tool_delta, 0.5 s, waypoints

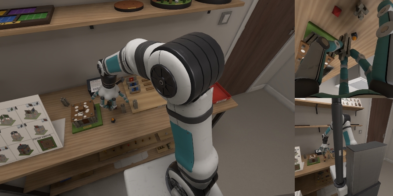R -208 588 461, -18 98 0, 3 0 -100, 23, tips 0 -18 146, 93 -30 143, 12 17 146, -11 16 146, -95 -31 142. Base. Head -18 49. Camera 717, 0 76 65, 100 0 0

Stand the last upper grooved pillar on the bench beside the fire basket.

R586539535504500522485t500510495i497501501m496490495r504494496l505501502 B500500500 E501500
